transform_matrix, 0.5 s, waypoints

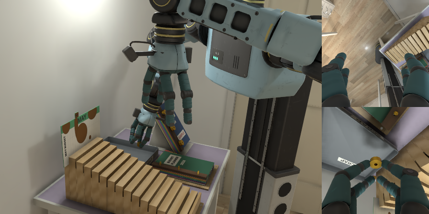R 298 -261 129, 34 -6 -94, 16 99 0, 19, tips 19 -17 131, 19 19 131, -19 11 128, -19 -9 128. L 415 218 444, 0 0 -100, 0 -100 0, 112, tips 19 66 131, 19 -66 131, -19 -66 131, -19 66 131. Base. Camera 681 778 663, -39 -86 -33, -92 40 6
right matrix: -0.927 0.156 0.341 0.298 0.145 0.988 -0.056 -0.261 -0.346 -0.003 -0.938 0.129; gripper: 0.019; thumb: 0.019 -0.017 0.131; index: 0.019 0.019 0.131; middle: -0.019 0.011 0.128; ring: -0.019 -0.009 0.128
left matrix: 1.000 0.000 -0.002 0.415 0.000 -1.000 0.001 0.218 -0.002 -0.001 -1.000 0.444; gripper: 0.112; thumb: 0.019 0.066 0.131; index: 0.019 -0.066 0.131; middle: -0.019 -0.066 0.131; ring: -0.019 0.066 0.131
base: 0.000 0.000 0.000

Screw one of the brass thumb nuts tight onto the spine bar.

right matrix: -0.939 0.045 0.342 0.150 0.042 0.999 -0.016 -0.118 -0.342 -0.001 -0.940 0.115; gripper: 0.004; thumb: 0.019 -0.010 0.129; index: 0.019 0.010 0.128; middle: -0.019 0.011 0.129
left matrix: 1.000 0.000 -0.001 0.415 0.000 -1.000 0.001 0.218 -0.001 -0.001 -1.000 0.443
